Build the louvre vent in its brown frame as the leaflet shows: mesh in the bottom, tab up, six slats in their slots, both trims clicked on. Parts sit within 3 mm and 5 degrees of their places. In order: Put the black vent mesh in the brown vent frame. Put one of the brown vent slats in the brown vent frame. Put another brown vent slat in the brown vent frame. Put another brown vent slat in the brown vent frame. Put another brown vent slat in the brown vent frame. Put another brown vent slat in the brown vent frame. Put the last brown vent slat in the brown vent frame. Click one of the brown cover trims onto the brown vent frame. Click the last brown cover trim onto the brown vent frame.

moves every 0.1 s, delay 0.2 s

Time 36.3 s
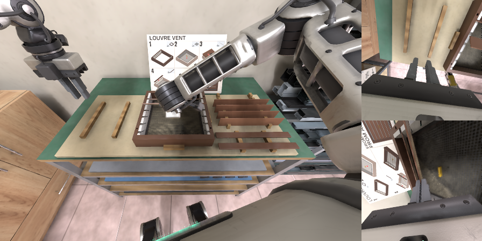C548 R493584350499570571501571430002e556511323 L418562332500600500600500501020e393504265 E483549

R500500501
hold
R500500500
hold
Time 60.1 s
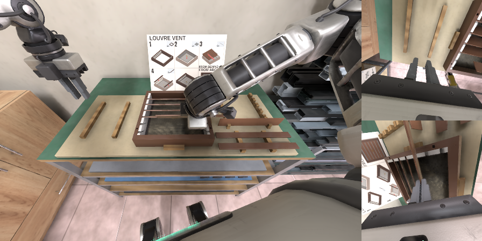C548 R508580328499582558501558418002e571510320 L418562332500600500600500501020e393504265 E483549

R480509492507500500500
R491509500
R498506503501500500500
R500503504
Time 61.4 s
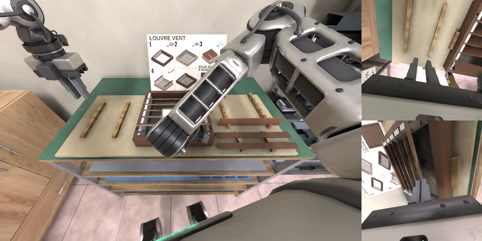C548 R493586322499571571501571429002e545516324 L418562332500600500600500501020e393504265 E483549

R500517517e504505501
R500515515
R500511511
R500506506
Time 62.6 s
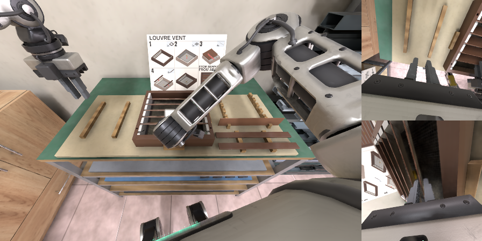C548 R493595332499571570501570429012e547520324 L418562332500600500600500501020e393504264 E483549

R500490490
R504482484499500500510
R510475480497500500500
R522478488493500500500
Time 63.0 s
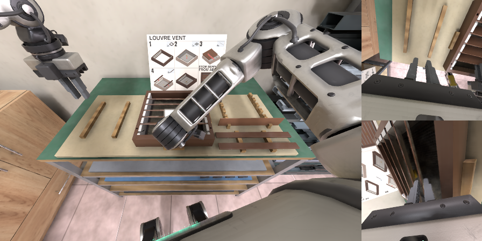C548 R493592329499571570501570429015e547519324 L418562332500600500600500501020e393504265 E483549

R538490506488500499500
R549499517485500499500
R552502517485500500500e579495477
R552501513485500500500e571499469
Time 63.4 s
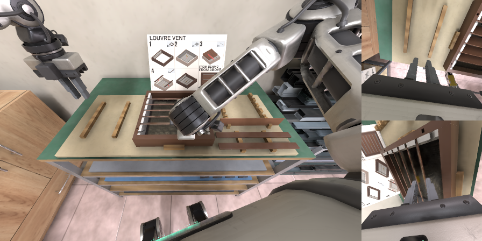C548 R506585327499580560501560420022e562513323 L418562332500600500600500501020e393504265 E483549

R552501511485500499500e567503463
R553501509486500500500e560510458
R554500508486500500500e551514457
R554500506486500499500e540520460
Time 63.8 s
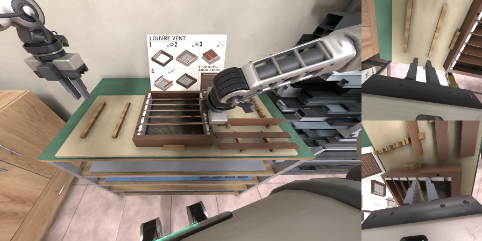C548 R529585333499592540501540408022e595512310 L418562332500600500600500501020e393504265 E483549

R554501504486500499500e531522463
R555500503486500499500
R555500503486500499500
R549502503487500499500
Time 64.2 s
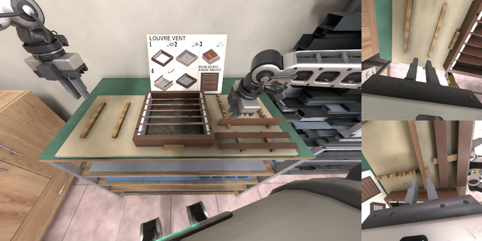C548 R553586335499598519501519402022e614521291 L418562332500600500600500501020e393504265 E483549

R540506502490500499500
R527507501493500499500
R512505501
R503503501
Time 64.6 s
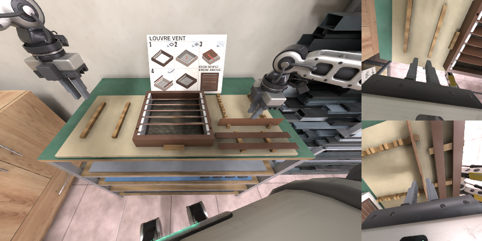C548 R573587336499600502501502400022e620526281 L418562332500600500600500501020e393504265 E483549

hold
hold
hold
R500505500
R500511500
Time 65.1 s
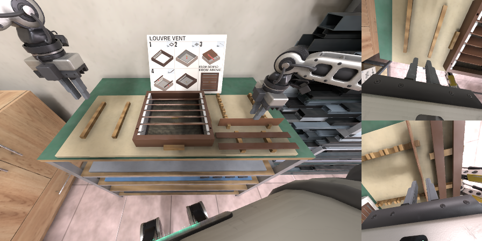C548 R575588337500600500501500400022e620527281 L418562332500600500600500501020e393504265 E483549

R500513500
R500512500
R500507500
hold
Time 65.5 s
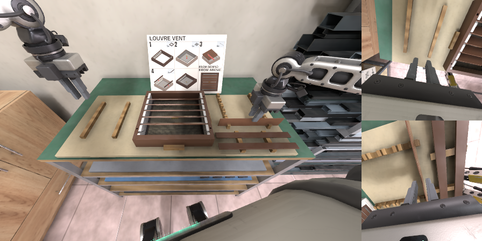C548 R575592337500600500501500400022e620527281 L418562332500600500600500501020e393504265 E483549

hold
R500500500500499500478
hold
hold
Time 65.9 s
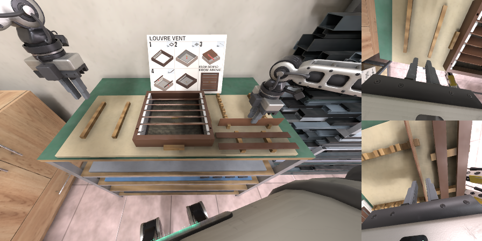C548 R575594337500600500501500400022e620527281 L418562332500600500600500501020e393504265 E483549

hold
R500499500
R500492500
R500483500
R498470500
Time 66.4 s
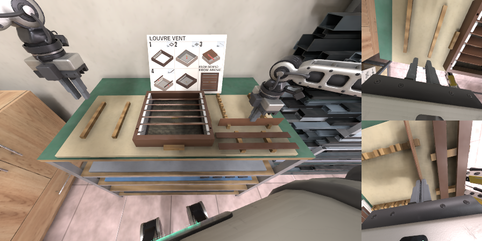C548 R575594337500600500502500400002e620527281 L418562332500600500600500501020e393504265 E483549

R494461500501500500500
R478470500505500500500
R461484499508500500500
R452495499510500500500e489487520
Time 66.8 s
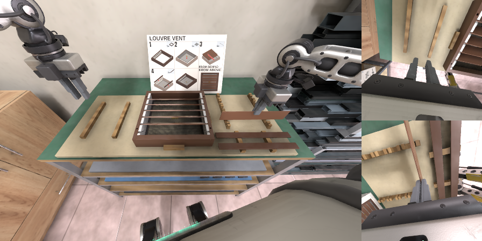C548 R574582337500600501502501400002e620526281 L418562332500600500600500501020e393504265 E483549

R450500498511500501500e484482524
R450501498511500501500e481482527
R450502498511500501500
R450502497511500500500
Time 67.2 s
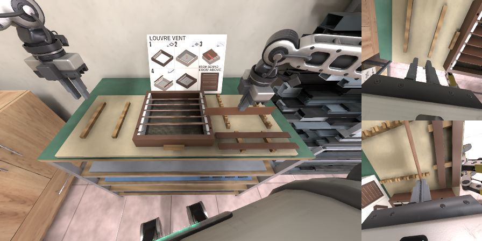C548 R554578336500599516501516401002e615520289 L418562332500600500600500501020e393504265 E483549

R450501494512500500500
R450501491512500501500
R452501488512500501500e452486532
R454501483513500501500e445487530
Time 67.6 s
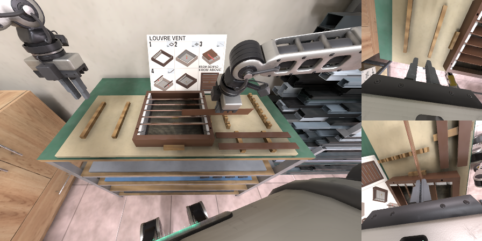C548 R532579334501594533501533406002e601513304 L418562332500600500600500501020e393504265 E483549

R457501479513500501500e438492526
R460501474513500501500e433495522
R463501470513500500500
R467500465513500500500
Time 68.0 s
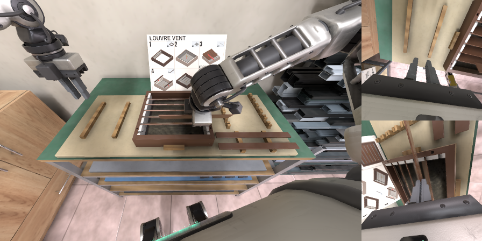C548 R511579327500586551501551414002e577508318 L418562332500600500600500501020e393504265 E483549

R472501464512500501500e423499498
R481505474509500501500e438495491
R489509488506500500500e461499492
R495509498
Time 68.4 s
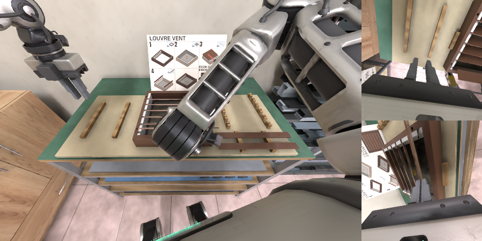C548 R496579312499575567501567425002e543508322 L418562332500600500600500501020e393504265 E483549

R499506502
R500503503
R500502503
R500502502
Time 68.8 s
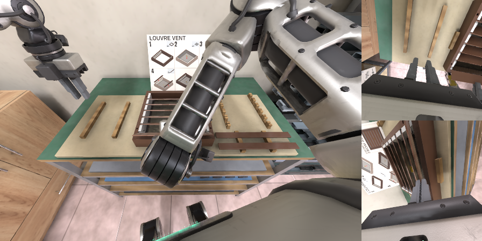C548 R493583309499571571501571429002e533508320 L418562332500600500600500501020e393504265 E483549

hold
hold
hold
R499501502
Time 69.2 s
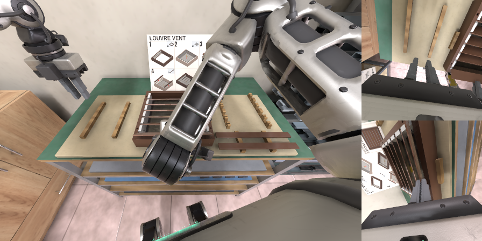C548 R493584310499571570501570429002e533508320 L418562332500600500600500501020e393504265 E483549

R499503504
R500505505
R500506506
R500507507
R500508508
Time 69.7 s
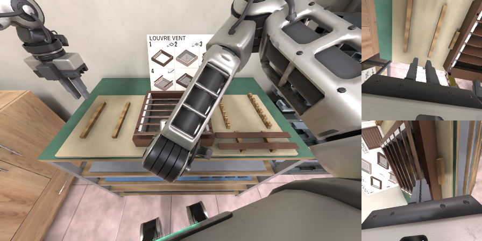C548 R493585312499571570501571429002e534509320 L418562332500600500600500501020e393504265 E483549

R500507508
R500506506
R500503503
R500501501
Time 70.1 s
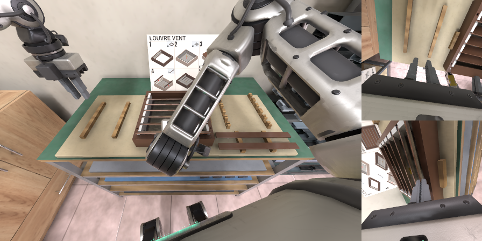C548 R493588315499571570501570429002e535511321 L418562332500600500600500501020e393504265 E483549

hold
hold
R500500500500500500510
R500500500500500500506
hold
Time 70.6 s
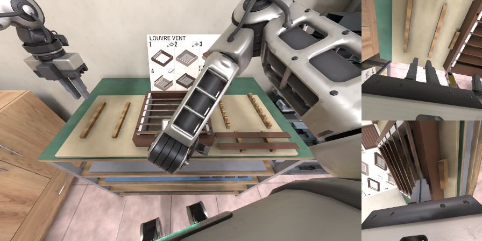C548 R493589316499571570501570429002e536511321 L418562332500600500600500501020e393504265 E483549

hold
R499499500
R500492499
R503485500499500500532
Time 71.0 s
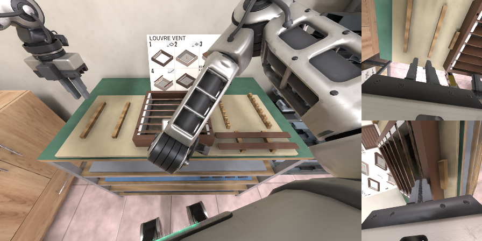C548 R493589316499571571501571429006e536511321 L418562332500600500600500501020e393504265 E483549

R516487511494500500500
R530494523488500500500
R540499527485500500500
R544502524484500499500e579494487
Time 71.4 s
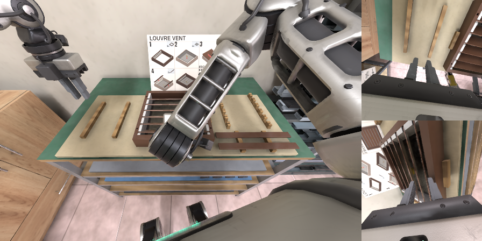C548 R496585318499574568501568426038e543507322 L418562332500600500600500501020e394504265 E483549

R547503518484500499500
R550503513485500500500e577513472
R553503508485500500500e574527466
R554502503485500500500e564529460
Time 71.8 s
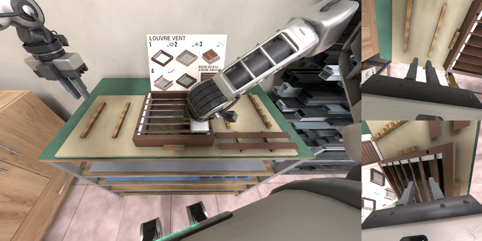C548 R515585328500588548501548412038e578505316 L418562332500600500600500501020e393504265 E483549

R554502497486500499500e553525457
R553502493487500499500e544526455
R553502490488500499500
R553502488488500499500
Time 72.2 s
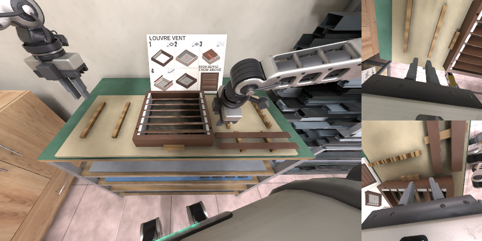C548 R539586330499596527501527404038e607516299 L418562332500600500600500501020e393504265 E483549

R553502486487500499500
R550505487488500499500
R536515491492500499500
R521523495495500499500
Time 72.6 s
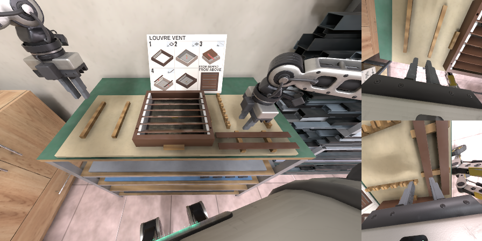C548 R562587325499600508501508400038e621528278 L418562332500600500600500501020e393504265 E483549

R509518498
R502508500
R500502500
hold
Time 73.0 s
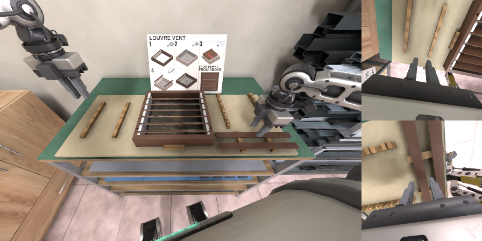C548 R573594322499600499501500400038e624532271 L418562332500600500600500501020e393504264 E483549

R500500500
hold
R500501500
R500504500
R500507500
R500510500
